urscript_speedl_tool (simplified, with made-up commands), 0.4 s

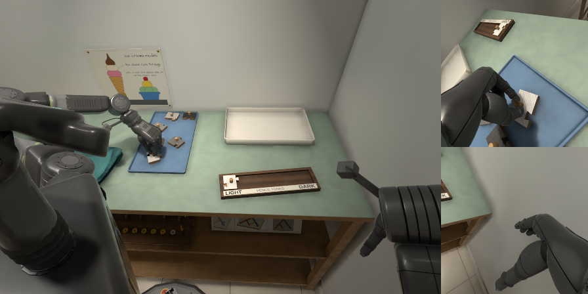R 310 456 217, 0 100 0, 85 0 53, 96, tips 15 -12 123, 21 106 124, 4 106 125, -13 107 122, -28 104 102. L -292 652 667, 0 100 0, -94 0 35, 2, tips 15 -33 125, 16 -56 126, 7 -43 68, -10 -40 60, -21 -40 55. Base. Camera 693, -2 69 73, 100 3 0

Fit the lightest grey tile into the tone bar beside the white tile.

right: speedl(in_tool([0.000, 0.000, 0.000, 0.00, 0.00, 0.00]), a=5)
right: rq_move(0)
right: set_thumb([0.000, 0.000, 0.000])
right: set_index([0.000, 0.000, 0.000])
right: set_middle([0.000, 0.000, 0.000])
right: set_ring([0.000, 0.000, 0.000])
right: set_little([0.000, 0.000, 0.000])
left: speedl(in_tool([0.001, 0.001, -0.018, 0.00, 0.00, 0.00]), a=5)
left: rq_move(255)
left: set_thumb([0.000, 0.000, 0.000])
left: set_index([0.000, 0.000, 0.000])
left: set_middle([0.000, -0.001, -0.002])
left: set_ring([0.000, -0.002, -0.002])
left: set_little([-0.001, -0.001, -0.003])
set_base([0.000, 0.000, 0.000])
